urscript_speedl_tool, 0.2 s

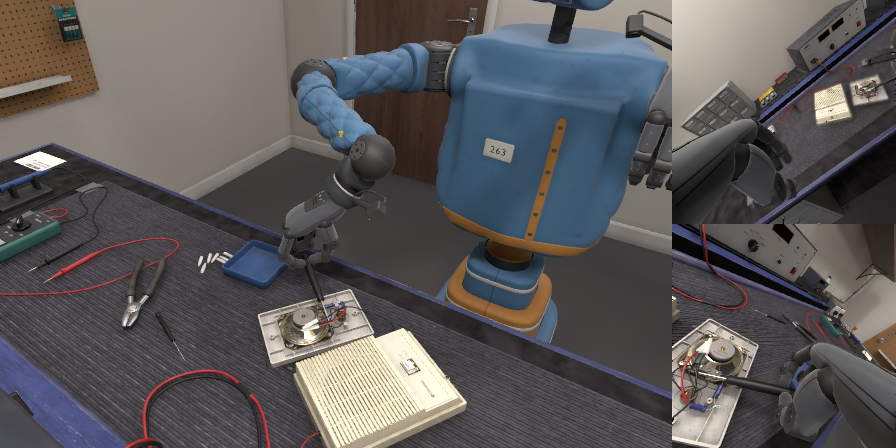R -49 497 625, -1 100 2, -100 -1 -8, 0, tips 17 38 108, 25 59 109, 6 45 63, -14 43 56. L 403 268 533, 0 100 0, 55 0 84, 22, tips 17 -27 124, 25 -66 125, 6 -66 125, -14 -67 121. Camera 548, 0 55 83, 100 0 0

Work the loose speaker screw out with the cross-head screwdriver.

speedl(in_tool([-0.004, -0.012, 0.003, 0.04, 0.04, 0.11]), a=5) # right
rq_move(255) # right
set_thumb([0.000, 0.000, 0.000]) # right
set_index([0.000, 0.000, 0.000]) # right
set_middle([0.000, 0.000, 0.000]) # right
set_ring([0.000, 0.000, 0.000]) # right
speedl(in_tool([0.000, 0.000, 0.000, 0.00, 0.00, 0.00]), a=5) # left
rq_move(196) # left
set_thumb([0.000, 0.000, 0.000]) # left
set_index([0.000, 0.000, 0.000]) # left
set_middle([0.000, 0.000, 0.000]) # left
set_ring([0.000, 0.000, 0.000]) # left
